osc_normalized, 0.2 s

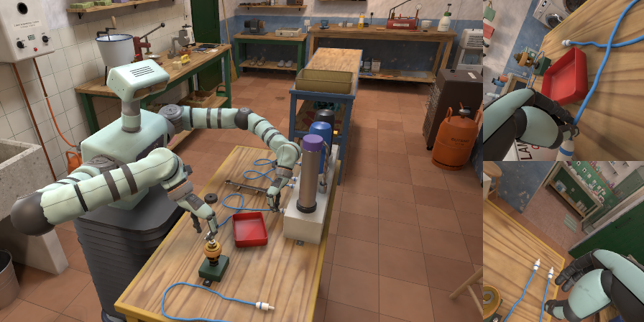R 472 -318 1073, 0 0 -100, 97 -26 0, 23, tips 13 22 104, 18 57 105, 3 57 105. L 589 39 906, 22 -11 -97, 43 90 0, 0, tips 19 -37 104, 21 -51 107, 5 -44 105. Base. Camera 772 -902 1662, -27 82 -50, 95 31 -2

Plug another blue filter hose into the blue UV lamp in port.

[0.000, 0.000, 0.000, 0.000, 0.000, 0.000, 0.44, 0.000, 0.000, 0.000, 0.000, 0.000, 0.000, 0.000, 0.000, 0.000, 0.000, 0.000, 0.000, 0.000, 0.000, 0.000, 1.00, -0.030, 0.225, 0.131, 0.033, -0.149, 0.062, 0.013, -0.151, 0.069, 0.000, 0.000, 0.000]
